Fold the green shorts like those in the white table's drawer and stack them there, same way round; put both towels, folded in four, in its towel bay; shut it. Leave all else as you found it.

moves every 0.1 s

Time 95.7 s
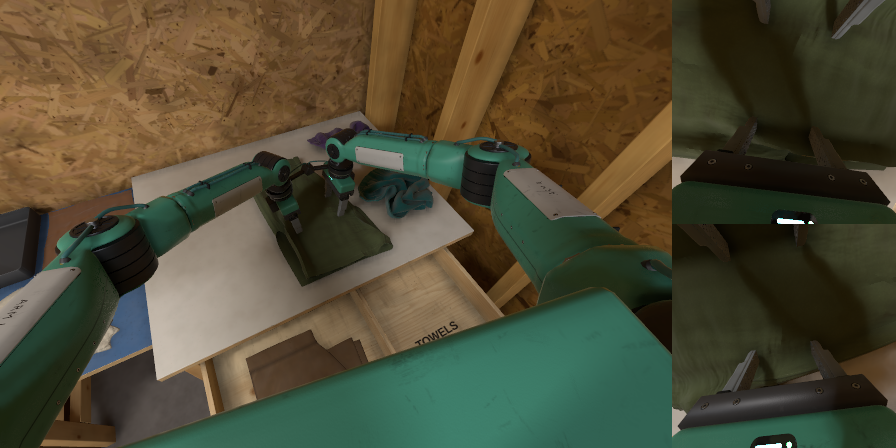C553 R497677404487599494455500589077e569591347 L467677389512599506545500411077e418594307 E483553

R505505501e494501501 L495506496
R508501503 L493502495
R510499504 L492499495e495498500
R509499503 L493499495
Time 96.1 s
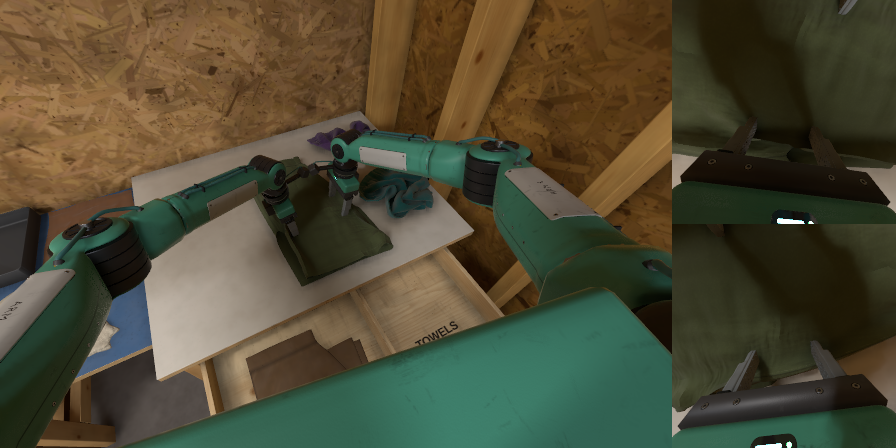C553 R501678406487599494455500589077e570591347 L464678387512599506545500411077e416594306 E483553

R509499503 L493499495
R508500503 L493500495
R505502501 L496502496
R502504499 L498504498
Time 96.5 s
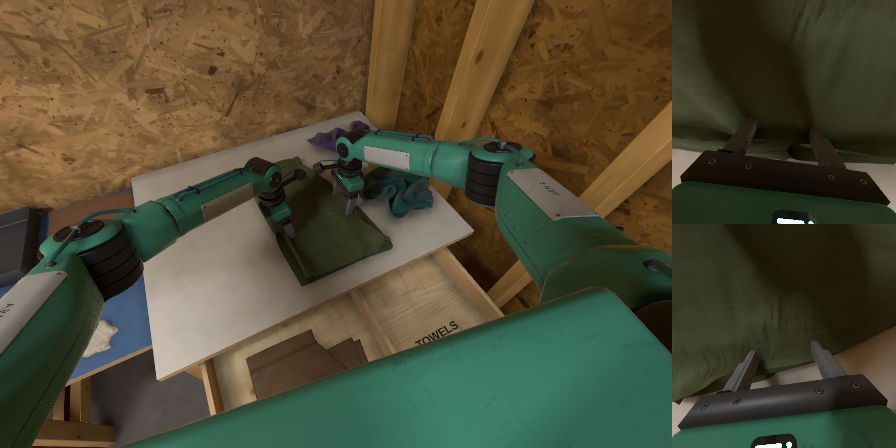C553 R504679407487599494455500589077e571591347 L462679386512599506545500411077e413594305 E483553

R500503499 L499503499
R500501499500500499500
hold
hold
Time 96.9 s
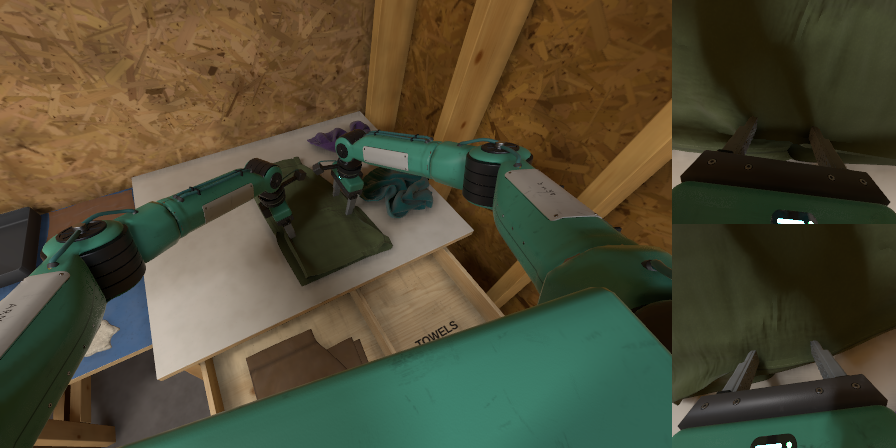C553 R504679408487599494455500589077e570591347 L462679387512599506545500411077e413595305 E483553

R500502498500500500490 L499502498500500500490
L499503498
hold
R500503498
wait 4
